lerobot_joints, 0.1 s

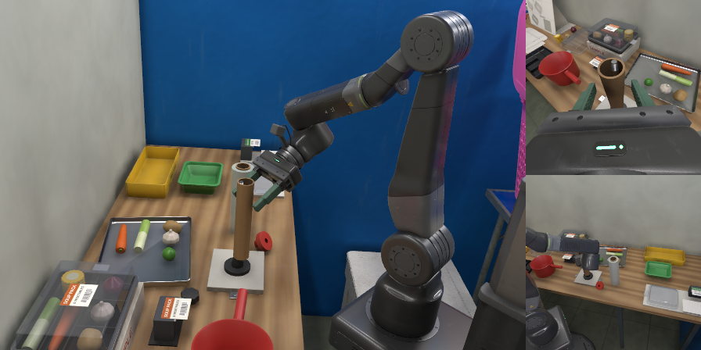R joints -4 14 105 67 69 67, 391 189 205, 6 86 -50, 100 -8 0, 65. Torso joints 381. Base. Camera -309 865 762, 62 -64 -45, -69 -72 6
{"j1.pos": -4.0, "j2.pos": 14.1, "j3.pos": 105.5, "j4.pos": 66.5, "j5.pos": 69.2, "j6.pos": 67.1, "grip.pos": 59, "t1.pos": 381.0, "forward.pos": 0.0, "left.pos": 0.0, "turn_left.pos": 0.0}

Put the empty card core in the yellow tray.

{"j1.pos": -5.2, "j2.pos": 14.4, "j3.pos": 105.7, "j4.pos": 67.0, "j5.pos": 67.8, "j6.pos": 67.1, "grip.pos": 53, "t1.pos": 381.1, "forward.pos": -0.2, "left.pos": 0.0, "turn_left.pos": 0.0}
